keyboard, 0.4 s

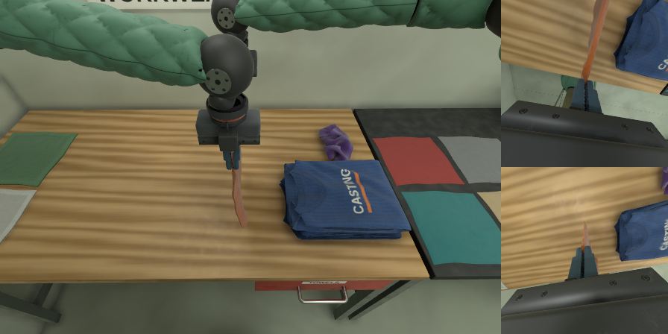R -40 381 591, 0 100 0, 100 0 1, 3. L -38 382 349, 0 100 0, 100 0 1, 4. Base. Head 0 48. Camera 1503, 0 75 66, 100 0 0

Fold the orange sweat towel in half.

R> a1 x3 L> x3
